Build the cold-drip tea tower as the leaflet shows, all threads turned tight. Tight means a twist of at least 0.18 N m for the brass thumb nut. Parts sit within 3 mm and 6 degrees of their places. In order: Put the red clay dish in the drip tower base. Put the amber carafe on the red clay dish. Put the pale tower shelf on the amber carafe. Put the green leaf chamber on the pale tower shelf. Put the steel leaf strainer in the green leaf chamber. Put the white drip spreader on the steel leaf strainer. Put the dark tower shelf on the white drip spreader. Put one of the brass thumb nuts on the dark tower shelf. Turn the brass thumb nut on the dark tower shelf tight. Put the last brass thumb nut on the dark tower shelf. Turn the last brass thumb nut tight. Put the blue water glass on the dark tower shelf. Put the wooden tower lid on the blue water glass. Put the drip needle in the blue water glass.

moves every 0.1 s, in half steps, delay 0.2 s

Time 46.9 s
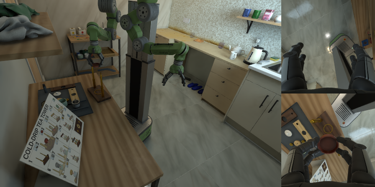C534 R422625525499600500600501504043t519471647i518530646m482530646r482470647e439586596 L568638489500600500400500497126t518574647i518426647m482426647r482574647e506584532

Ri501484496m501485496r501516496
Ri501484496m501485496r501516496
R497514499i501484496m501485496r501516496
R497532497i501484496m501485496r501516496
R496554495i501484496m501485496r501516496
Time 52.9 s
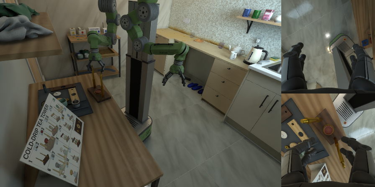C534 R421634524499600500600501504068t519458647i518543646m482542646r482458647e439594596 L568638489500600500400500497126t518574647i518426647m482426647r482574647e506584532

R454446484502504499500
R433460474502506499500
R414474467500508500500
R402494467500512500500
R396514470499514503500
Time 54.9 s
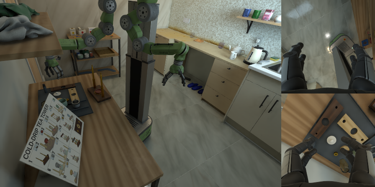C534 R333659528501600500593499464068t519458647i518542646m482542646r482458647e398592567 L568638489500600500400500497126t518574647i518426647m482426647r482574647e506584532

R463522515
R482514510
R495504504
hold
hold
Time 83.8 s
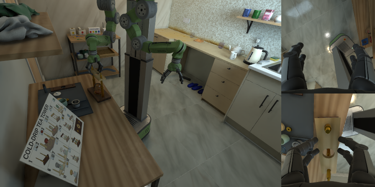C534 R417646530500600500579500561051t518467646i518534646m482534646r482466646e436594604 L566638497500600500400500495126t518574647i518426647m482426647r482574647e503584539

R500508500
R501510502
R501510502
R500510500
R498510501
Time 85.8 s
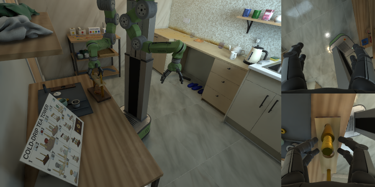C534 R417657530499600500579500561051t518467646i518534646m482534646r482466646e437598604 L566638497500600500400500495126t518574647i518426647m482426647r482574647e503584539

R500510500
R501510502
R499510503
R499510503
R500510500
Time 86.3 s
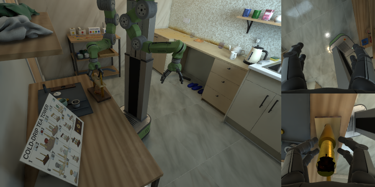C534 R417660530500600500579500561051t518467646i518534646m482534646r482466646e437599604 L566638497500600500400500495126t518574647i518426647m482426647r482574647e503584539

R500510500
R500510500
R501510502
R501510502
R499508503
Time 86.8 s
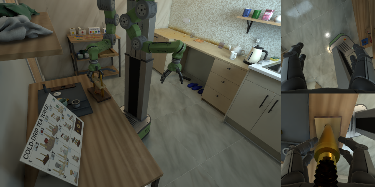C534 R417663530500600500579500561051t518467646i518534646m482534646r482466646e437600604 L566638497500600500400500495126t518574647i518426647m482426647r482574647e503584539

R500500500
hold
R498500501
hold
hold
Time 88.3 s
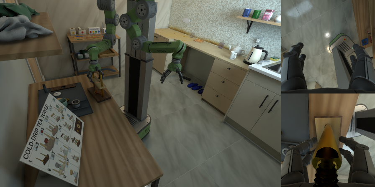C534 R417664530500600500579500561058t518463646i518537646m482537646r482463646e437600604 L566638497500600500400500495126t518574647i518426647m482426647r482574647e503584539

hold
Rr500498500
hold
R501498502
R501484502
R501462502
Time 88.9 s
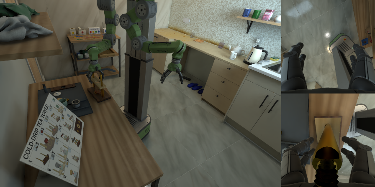C534 R417664530500600500579500561074t518455646i518545647m482545646r482455647e437600604 L566638497500600500400500495126t518574647i518426647m482426647r482574647e503584539

R500436500
R500414500
R501400502
R501398502
R497410499
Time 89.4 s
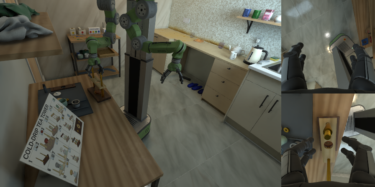C534 R417645530499600499579501561074t518455646i518545646m482545646r482455647e436595604 L566638497500600500400500495126t518574647i518426647m482426647r482574647e503584539

R495424498502502499500
R482434488502504499500
R465442478502506499500
R444456462500514500500
R429472453500520500500
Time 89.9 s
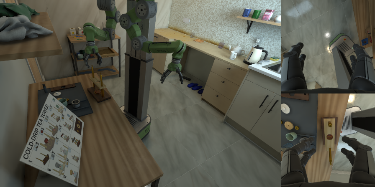C534 R413625527500600500581500559074t518455646i518545646m482545646r482455647e435585597 L566638497500600500400500495126t518574647i518426647m482426647r482574647e503584539

R418492447501526502500
R414514447501532502500
R416536448498534501500
R421552450498534501500
R428566456499534503500
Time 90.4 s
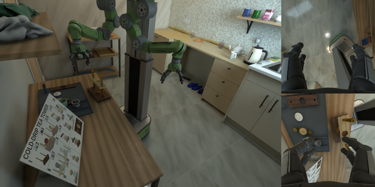C534 R392625514500600501593499537074t518455646i518545646m482545646r482455647e425585579 L566638496500600500400500495126t518574647i518426647m482426647r482574647e503584539

R435574462497534503500e468528463
R442582463496534502500
R445584466496534502500
R445584466497534503500
R448586467497532503500
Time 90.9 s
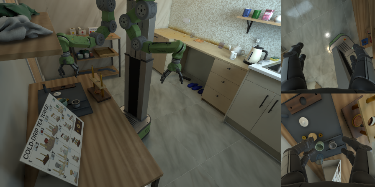C534 R374645502501600501600499507074t518455646i518545646m482545646r482455647e415591566 L566638496500600500400500495126t518574647i518426647m482426647r482574647e503585539

R451578470496524502500
R457566474496516502500
R470552480496510502500
R481538486
R491520495
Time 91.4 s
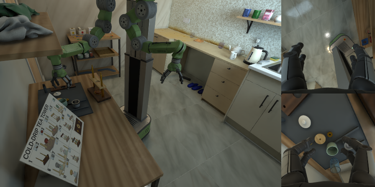C534 R362664495500600501599500487074t518455646i518545646m482545646r482455647e406591557 L566638496500600500400500495126t518574647i518426647m482426647r482574647e503585539

R497506499
hold
hold
hold
B503499508
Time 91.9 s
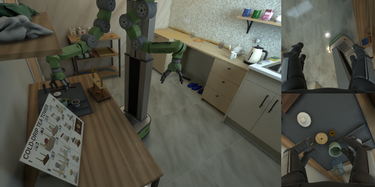C534 R360667494500600500599500487074t518455646i518545646m482545646r482455647e405591555 L566638497500600500400500495126t518574647i518426647m482426647r482574647e503585539

B509497524
B515496537
B516495539
B512496528
hold
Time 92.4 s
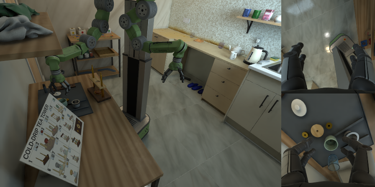C534 R365666480500600500600500496074t518455646i518545646m482545646r482455647e403591545 L569638501500600500401500486126t518574647i518426647m482426647r482574647e502585538

R504496507
hold
hold
hold
hold
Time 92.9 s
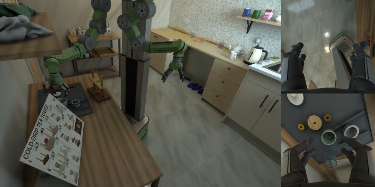C534 R366666477500600499600500498074t518455646i518545646m482545646r482455647e403591543 L570638503500600500401500484126t518574647i518426647m482426647r482574647e502585537

hold
hold
hold
hold
R504514505t500504500i500496500m500496500r500504500
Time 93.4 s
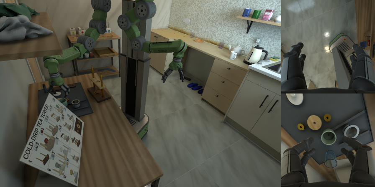C534 R365667476500600500600500498074t518455646i518545646m482545646r482455647e403591543 L569638502500600500401500484126t518574647i518426647m482426647r482574647e502585537

R503532503t500507500i500491500m500491500r500509500
R502546501t500502500i500498500m500498500r500502500
R502550501t500505500i500493500m500493500r500507500
R502542501t500499500i500502500m500501500r500498500
R501528502
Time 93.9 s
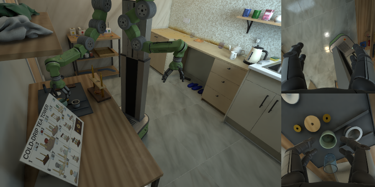C534 R366676477500600500600500498064t518460646i518539647m482540646r482460647e402591541 L569638502500600500401500484126t518574647i518426647m482426647r482574647e502585537

R501522502r500497500
R501518504
R501510504
hold
R501500502
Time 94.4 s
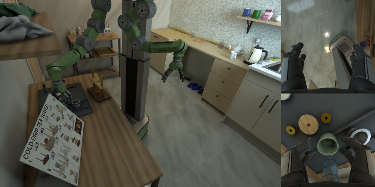C534 R366682477500600500600500498066t518459646i518541647m482540646r482459647e401591540 L569638502500600500401500484126t518574647i518426647m482426647r482574647e502585537

hold
Rt500503500i500497500m500497500r500503500
Rt500508500i500492500m500492500r500508500
Rt500512500i500488500m500488500r500512500
Rt500512500i500488500m500488500r500512500
Rt500511500i500488500m500489500r500512500
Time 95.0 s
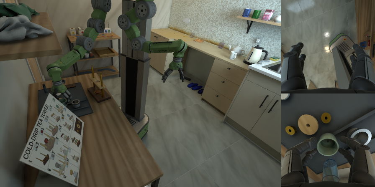C534 R366682477500600500600500498052t518466646i518535647m482534646r482465647e401591540 L569638502500600500401500484126t518574647i518426647m482426647r482574647e502585537

Rt500502500i500496499m500495499r500505499
Rt500505498i500491497m500488497r500511497
Rt500507497i500488496m500485495r500514495
R501496502t500509497i500487496m500484495r500516495
R501478502t500510498m500484496
R503456503t500509498r500516496
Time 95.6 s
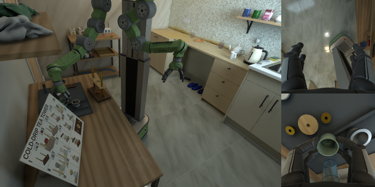C534 R366682477500600500600500498040t519471646i518528646m482529646r482470647e401591540 L569638502500600500401500484126t518574647i518426647m482426647r482574647e502585537

R512430511
R522414521
R538410533
R549414542502502499500
R557420548
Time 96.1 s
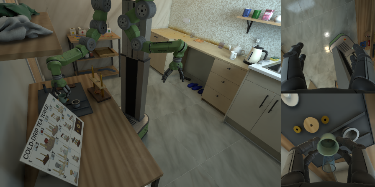C534 R369666480499600499600501498040t519472646i518528646m482529646r482470646e407595549 L569638502500600500401500484126t518574647i518426647m482426647r482574647e502585537

R560426552
R566434556
R568438558
R569444560
R572448563501502498500
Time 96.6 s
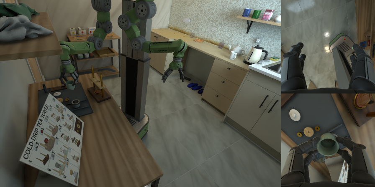C534 R385646493499600499600501497040t519472646i518528646m482529646r482470646e418596565 L569638502500600500401500484126t518574647i518426647m482426647r482574647e502585537

R574454564
R577456566
R577462568502500499500
R577468566
R569476560
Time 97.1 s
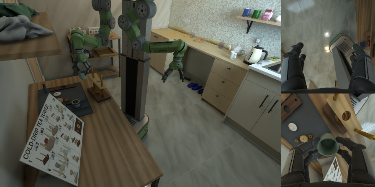C534 R405633510499600499600500496040t519472646i518528646m482529646r482470646e426593583 L569638502500600500401500484126t518574647i518426647m482426647r482574647e502585537

R560484552
R544492539e504478545 Le500502500
R531498529e501482533
R516500514e501490516 Le500504500
hold
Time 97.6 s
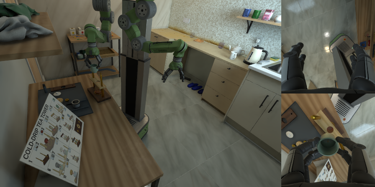C534 R420628523499600499600501496040t519472646i518528646m482529646r482470646e429589597 L570638502500600500401500484126t518574647i518426647m482426647r482574647e502585537

hold
hold
hold
hold
R499516504
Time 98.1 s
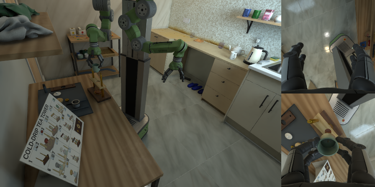C534 R422628524500600500600500496040t519472646i518528646m482529646r482470646e429589597 L569638502500600500401500484126t518574647i518426647m482426647r482574647e502585537

R499538504
R499558504
R499570502
R500568500
R500560500
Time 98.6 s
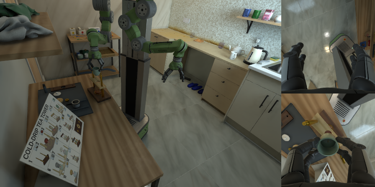C534 R421640525500600500600500496040t519472646i518528646m482529646r482470646e429595599 L569638502500600500401500484126t518574647i518426647m482426647r482574647e502585537

R501544502500500500500
R501528502
R501514502
hold
hold
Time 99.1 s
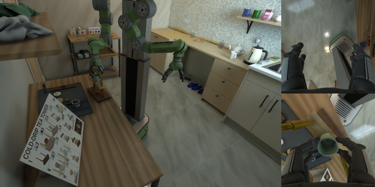C534 R422651525500600500600500496040t519472646i518528646m482529646r482470646e429599600 L569638502500600500401500484126t518574647i518426647m482426647r482574647e502585537

hold
hold
hold
R498498501
hold
R498500501
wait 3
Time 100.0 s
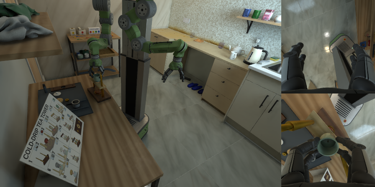C534 R421651525500600500600500496040t519472646i518528646m482529646r482470646e429599600 L569638502500600500401500484126t518574647i518426647m482426647r482574647e502585537

R500502500501500502500t499509497i501488497m501485496r501516496
R502506499
R502510499
R500510500i501488497m501484496r501516496
R500508500
R500508500
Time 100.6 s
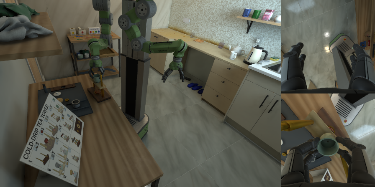C534 R421653524499600500600501496040t518472646i518528646m482529646r482470646e429600600 L569638502500600500401500484126t518574647i518426647m482426647r482574647e502585537

R501508502
R501508502
R498508501
R498508501
R501510502
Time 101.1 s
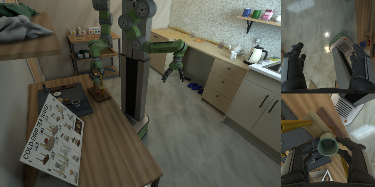C534 R421655524499600500600501496040t518472646i518528646m482529646r482470646e429601600 L569638502500600500401500484126t518574647i518426647m482426647r482574647e502585537

R501508502
R500498500i501489498m501485497r501516496
R501498502i501489498m501485496r501516496
Ri501488498m501485496r501516496
Ri501488497m501484496r501516496
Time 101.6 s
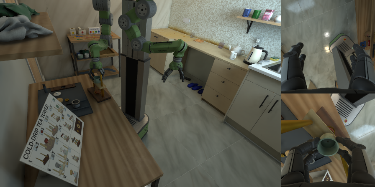C534 R421656524499600500600501496040t518472646i518528646m482529646r482471646e429601600 L569638502500600500401500484126t518574647i518426647m482426647r482574647e502585537

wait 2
Rt500507498i501490498m501487497r501513497
Rt500503499i500496499m500495499r500505499
Rt500499500i500501500m500501500r500499500
Rt500499500r500499500
Rt500498500i500502500m500502500r500498500
Rt500498500i500502500m500502500r500498500
Rt500495500i500506500m500505500r500495500
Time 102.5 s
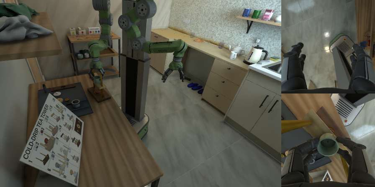C534 R421656524499600500600501496043t519470646i518529646m482531646r482469646e429601600 L569638502500600500401500484126t518574647i518426647m482426647r482574647e502585537

Rt500490500i500511500m500510500r500491500
Rm500508500
Rt500495501
hold
hold
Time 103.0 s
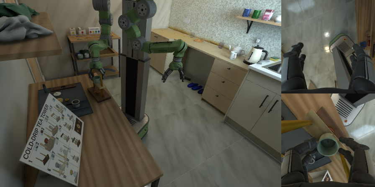C534 R421656524499600500600501496063t519460646i518539646m482539646r482460647e429601600 L569638502500600500401500484126t518574647i518426647m482426647r482574647e502585537

hold
R500484500
R500462500
R499434502
R499416502
R500412500
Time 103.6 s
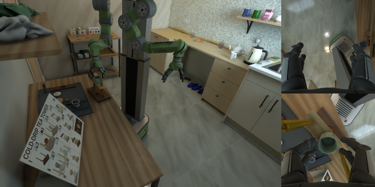C534 R421650524499600500600501496065t519459647i518541646m482540646r482459646e429599600 L569638502500600500401500484126t518574647i518426647m482426647r482574647e502585537

R499420498
R493430491
R486440481
R473450464
R463462448500502500500
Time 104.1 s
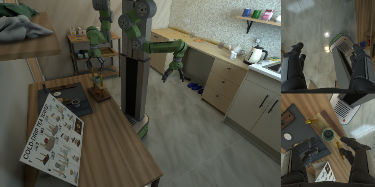C534 R421629523499600500600501496065t519460647i518541646m482540646r482459646e428589595 L569638502500600500401500484126t518574647i518426647m482426647r482574647e502585537

R453482436e489472432 Le500502500
R446502428e483486426
R446526426500502500500e481500426
R447546430e480512435
R449562437e489512468 Le500494500
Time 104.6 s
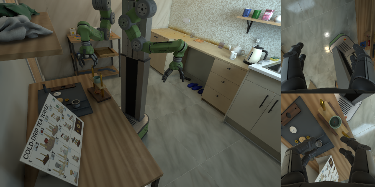C534 R409624507499600501600501495065t519460647i518541646m482540646r482459646e425584576 L570638502500600500401500484126t518574647i518426647m482426647r482574647e502586537

R455574442496502501500
R460580447
R464588454
R467590457496502501500
R470590459
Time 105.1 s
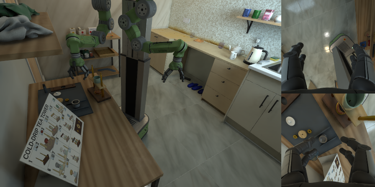C534 R397642491500600502600500493065t519459647i518541646m482540646r482459646e419589562 L569638502500600500401500484126t518574647i518426647m482426647r482574647e502585537

R473580464
R477570471
R484552480
R490538488
R496520495
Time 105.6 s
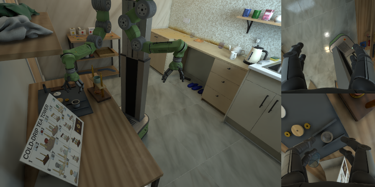C534 R389663481500600501600500492065t519460647i518541646m482540646r482459646e415592552 L569638502500600500401500484126t518574647i518426647m482426647r482574647e502585537

hold
hold
R501500502
hold
R501516502499502498500
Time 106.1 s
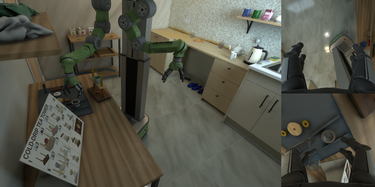C534 R388667480499600500600501492065t519460647i518541646m482540646r482459646e415593551 L569638502500600500401500484126t518574647i518426647m482426647r482574647e502585537

R501534502
R501550502
R501558502
R501552504
R501536504
